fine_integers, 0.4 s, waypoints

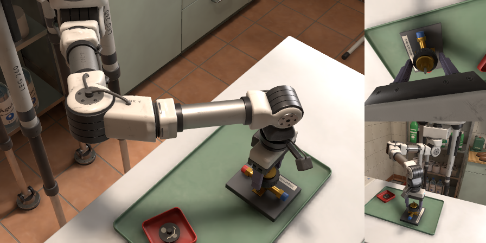R 781 46 72, 0 0 -100, 1 -100 0, 67. Camera 1067 -566 1010, -43 48 -76, 74 67 1
78084,4561,7165,31409,191,-25,6749

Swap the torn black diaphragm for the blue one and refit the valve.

78077,4575,7162,28246,13718,14,6749
